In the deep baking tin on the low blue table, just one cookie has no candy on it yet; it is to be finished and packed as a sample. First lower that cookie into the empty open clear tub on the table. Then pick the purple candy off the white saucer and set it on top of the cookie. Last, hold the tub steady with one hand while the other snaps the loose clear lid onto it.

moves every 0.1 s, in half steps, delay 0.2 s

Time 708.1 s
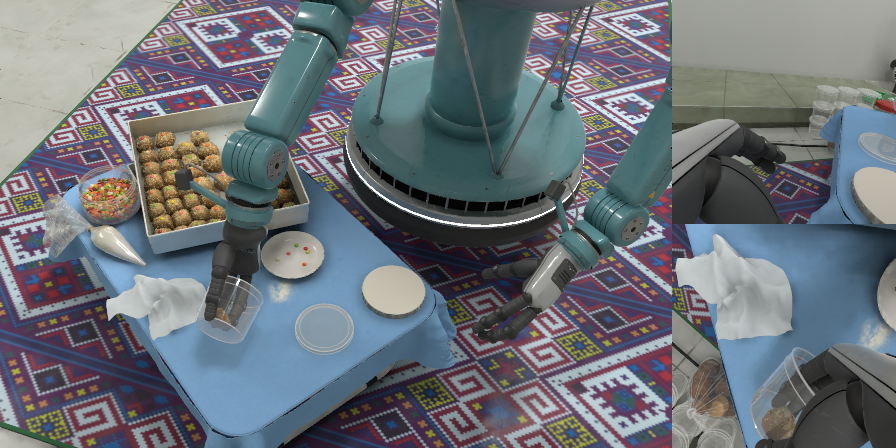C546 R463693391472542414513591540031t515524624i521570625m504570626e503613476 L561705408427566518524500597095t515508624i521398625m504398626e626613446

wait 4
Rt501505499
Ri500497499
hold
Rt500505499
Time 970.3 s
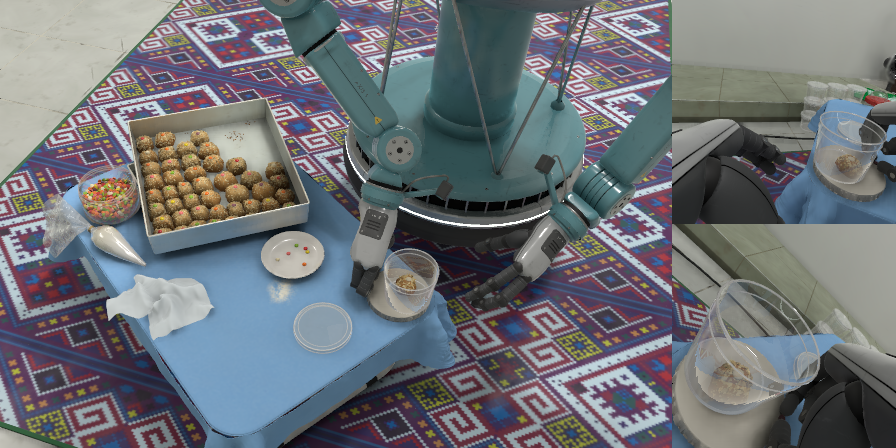C546 R518712421496600499461497408000t517535606i518557607m506543570e489613476 L560705422427566518524500597092t515507624i521400625m504400625e632612452

hold
Ri500501501
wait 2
R500500500
R500498500
R500496500
R500494500
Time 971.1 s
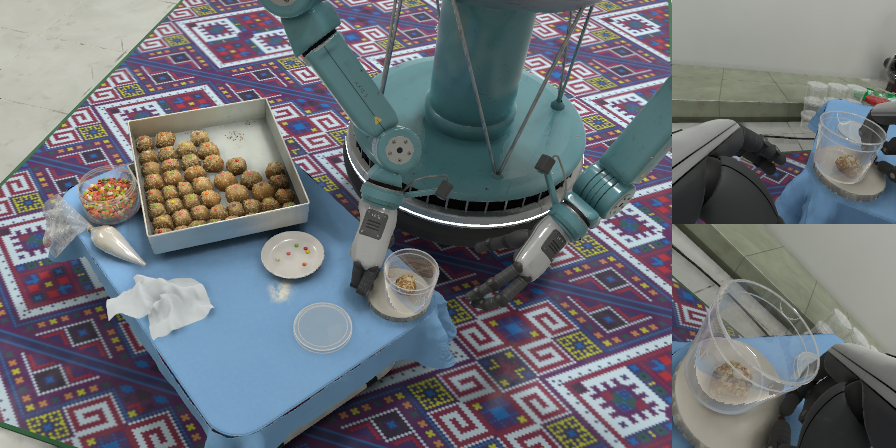C546 R518712421496600499461497408000t517535606i519558608m506543570e489613476 L560705422427566518524500597092t515507624i521400625m504400625e632612452

R500492500m500500502
R500492500
R498490501m500500502
R497490502t501500501m500500502
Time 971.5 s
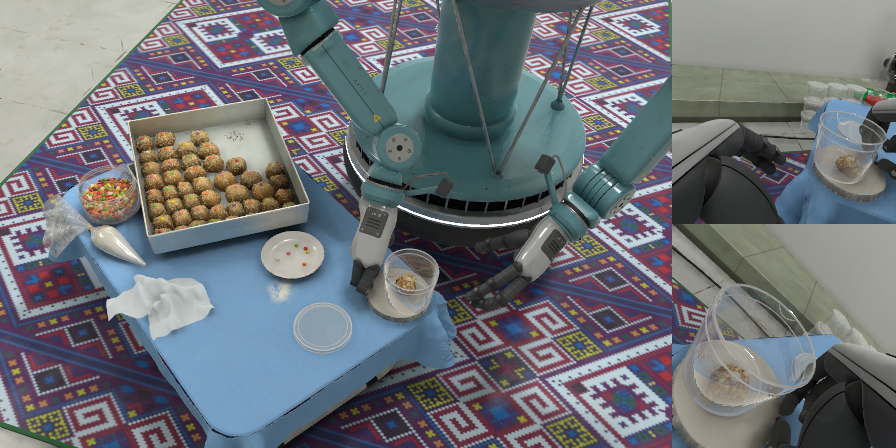C546 R518711421496600499461497408001t517535606i518558608m506543570e488613476 L560705422427566518524500597092t515507624i521400625m504400625e632612452

R494490502i500501500m500500502
R492492503m500500502e484496499
Re488498497
hold
